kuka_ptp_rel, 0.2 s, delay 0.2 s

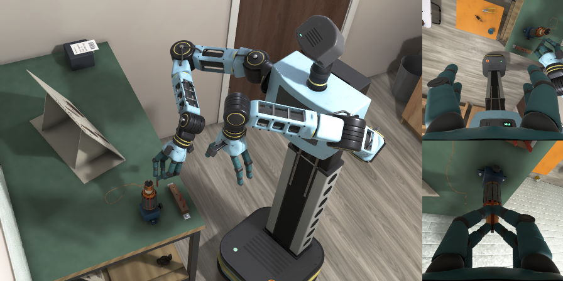R joints 71 66 -85 125 43 -68 -22, 514 -232 189, 59 -1 -80, 1 100 0, 0, tips 19 -6 130, 19 7 130, -19 9 131, -19 -10 131. L joints 137 7 -117 63 -41 97 -42, 483 31 476, 0 0 -100, 0 -100 0, 112, tips 19 66 131, 19 -66 131, -19 -66 131, -19 66 131. Torso joints 816. Base. Camera 1221 624 1631, -49 -45 -75, -73 68 7

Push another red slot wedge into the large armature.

R: PTP_REL {A1 0.05, A2 -0.22, A3 0.06, A4 -0.33, A5 0.12, A6 0.01, A7 -0.16}
L: PTP_REL {A1 -0.06, A2 0.00, A3 -0.02, A4 -0.08, A5 -0.02, A6 0.01, A7 -0.06}
